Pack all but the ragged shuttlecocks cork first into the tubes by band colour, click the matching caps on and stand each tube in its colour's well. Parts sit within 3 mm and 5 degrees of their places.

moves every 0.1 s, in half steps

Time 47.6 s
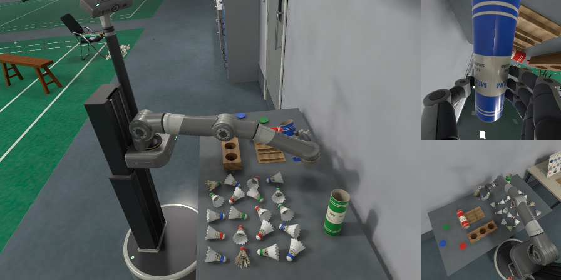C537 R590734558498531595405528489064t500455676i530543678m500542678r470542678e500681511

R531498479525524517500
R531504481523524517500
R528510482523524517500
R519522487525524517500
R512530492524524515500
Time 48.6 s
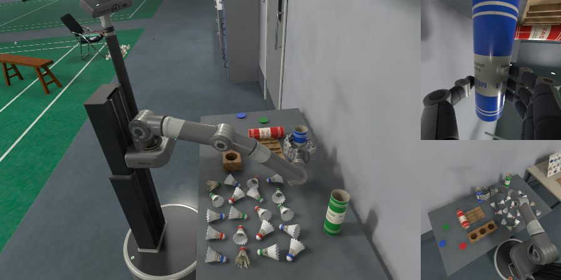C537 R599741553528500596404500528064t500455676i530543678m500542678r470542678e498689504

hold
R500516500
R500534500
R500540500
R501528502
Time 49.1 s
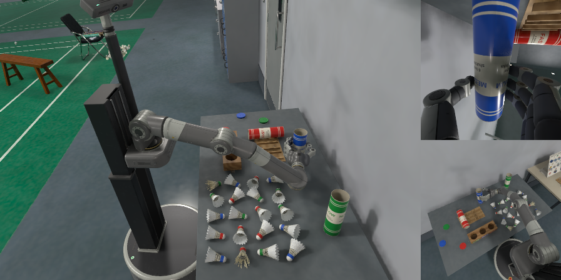C537 R599747553528501596404500528064t500455676i530543678m500542678r470542678e497696504

R499514503
R500504500
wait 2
Rt500510498i500494499m500494499r500495499
Rt500503500i500498500m500498500r500498500
Rt500499500i500501500m500501500r500501500
Rt500498500i500502500m500502500r500502500
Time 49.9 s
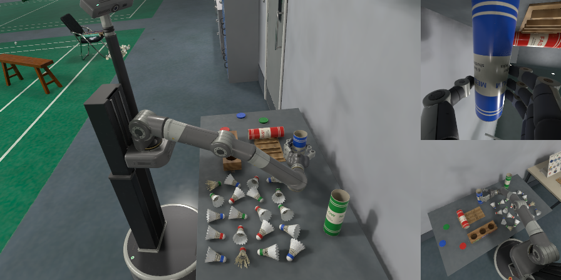C537 R599749553528500596404500528067t500454676i530544678m500543678r470543678e497698505

Rt500497500i500504500m500504500r500504500
Rt500496500i500505500m500505500r500505500
Rt500488500i500512500m500512500r500512500
Rt500490500i500510500
hold
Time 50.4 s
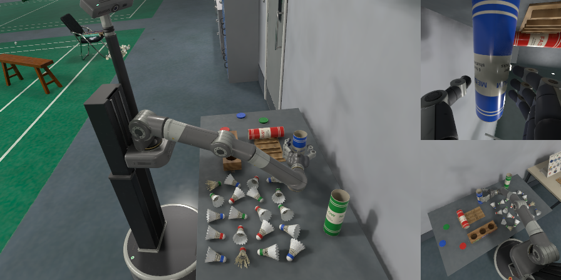C537 R599749553528500596404500528088t500444676i530555678m500555678r470555678e497698505

hold
hold
hold
R499500496
R492494471
R483486445
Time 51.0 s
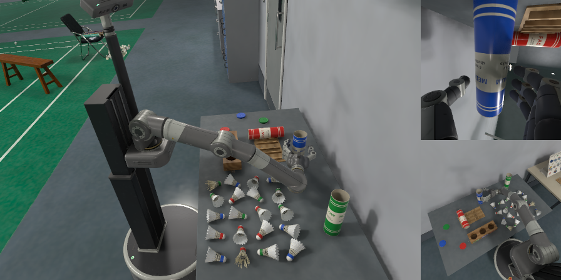C537 R598749548528500596404500528091t500442676i530556678m500556678r470556678e497698503

R480482431
R481484439
R489492463500498500500
R496496489
hold
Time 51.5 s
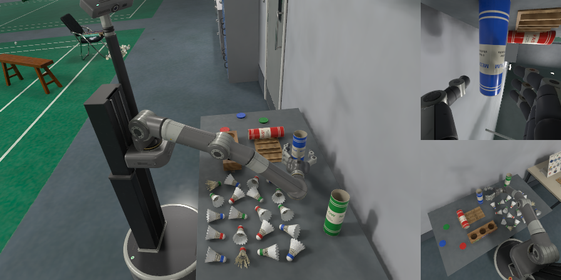C537 R595746538528501596404500528091t500442676i530556678m500556678r470556678e495695496

hold
R485500501499502503500t500504500i500496500m500496500r500496500
R471500502496506506500t500505500i500495500m500495500r500495500
R465496502493508509500m500495500r500495500
R463498504493506509500t500506500i500497500
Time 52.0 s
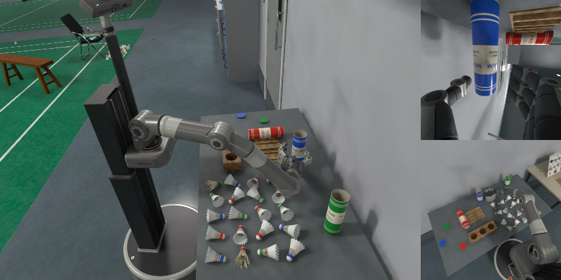C537 R589746538532505595405497532083t500446676i530552678m500552678r470552678e495680495

R460498506491506512500t500501500i500499500
R448496510490508514500
R441492514488510515500t500499500
R436492516487510517500
R431490522486512520500
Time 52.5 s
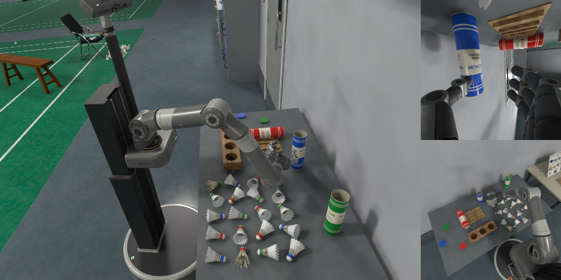C537 R574745541540519589411487543081t500447676i530551678m500551678r470551678e493654499

R424488531485512522500
R418484539481514524500
R417482548479516526500
R418478556482518527500
R422476563482518527500
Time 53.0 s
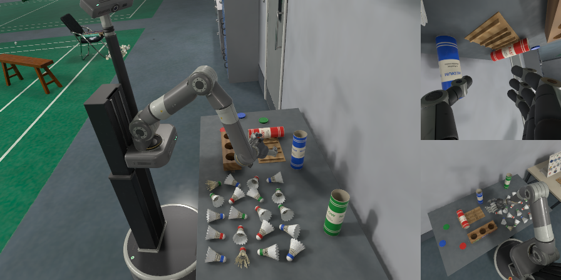C537 R552740553547544576424477561081t500447676i530551678m500551678r470551678e482624516

R429476569479516526500
R435476576479516526500
R442476584480518528500
R450478587480518528500
R460482592479518526500
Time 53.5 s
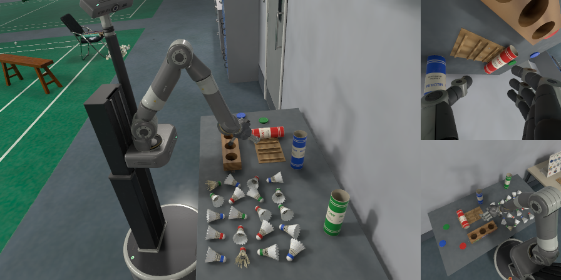C537 R535735575545568558442473577081t500447676i530551678m500551678r470551678e461602537

R470484597479518526500
R483490584483516523500
R495496565487512517500
R499500553490510514500e490500527
R503500550490510514500e494504532
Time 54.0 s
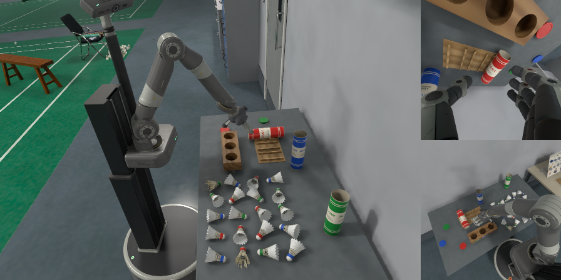C537 R531734594538582542458475587081t500447676i530551678m500551678r470551678e450596547

R504502549492508513500e497508541
R511506545491508512500e497514558
R513510542491508512500e495518570
R513508544491510512500e493520572
R516512545489510512500
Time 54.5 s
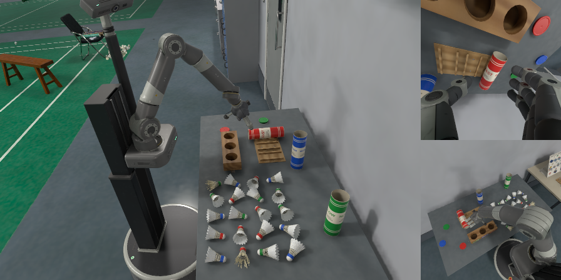C537 R535736606531589532468478592081t500447676i530551678m500551678r470551678e449600563

R528520550488512515500
R536526555487514517500
R543532557486516520500
R553538556485518522500
R558544550484518520500
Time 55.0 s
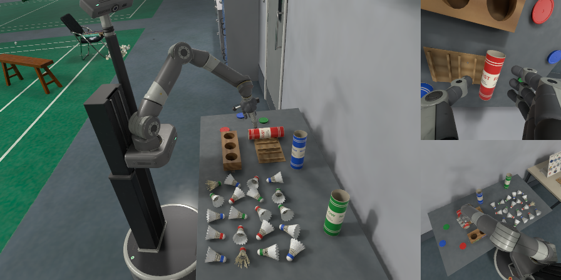C537 R546744621517597515485487598081t500447676i530551678m500551678r470551678e454619588

R556544540486516520500
R551540531487514517500
R544542523489514517500
R534546520489514517500
R523536511493510511500
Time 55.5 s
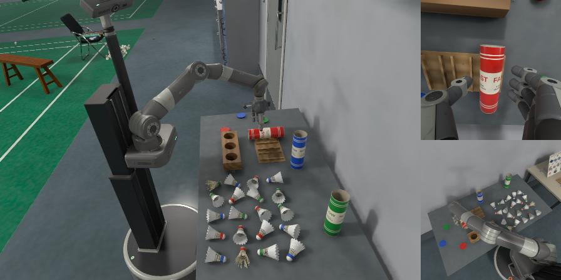C537 R557757628501600501499499600081t500447676i530551678m500551678r470551678e470648596

R512518504497504503500
R503504501
R500500500500500500500
hold
hold
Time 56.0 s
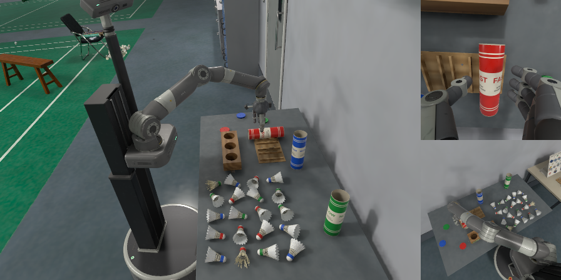C537 R558758628500600500500500600081t500447676i530551678m500551678r470551678e472653596

R500502500
R500522500
R499544498
R499556498502500499500
R500554500
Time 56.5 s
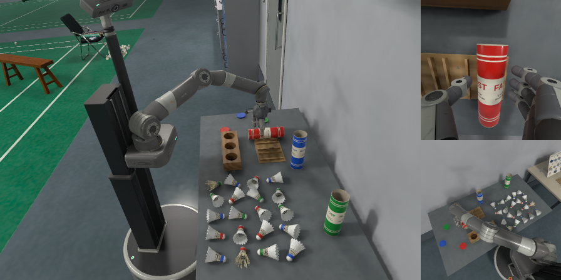C537 R558768628500600500500500600081t500447676i530551678m500551678r470551678e473658596

R500544500
R500532500
R500516500
hold
hold
hold
